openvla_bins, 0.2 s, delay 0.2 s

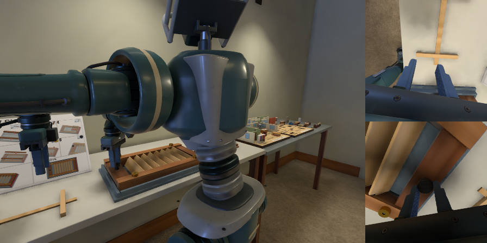R -282 172 714, 0 98 19, -13 19 -97, 27. L -412 134 501, 0 98 19, -43 -17 88, 37. Base. Camera 388, 0 -98 -19

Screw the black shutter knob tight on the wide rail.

128 128 128 128 206 143 1 128 128 128 128 128 128 86 128 128 128
